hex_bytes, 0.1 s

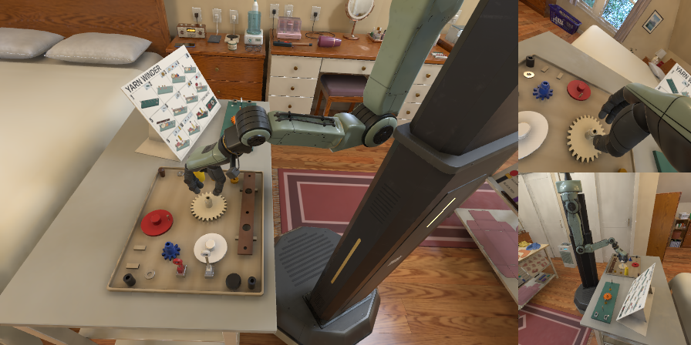R -122 535 467, 0 100 0, -96 0 28, 34, tips 19 29 148, 31 83 150, 8 83 150, -13 48 80. Base. Camera 630, 4 70 71, 100 -5 0

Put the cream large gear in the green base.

8057FB834800800800B34800800800800800800800800800800800800800800800
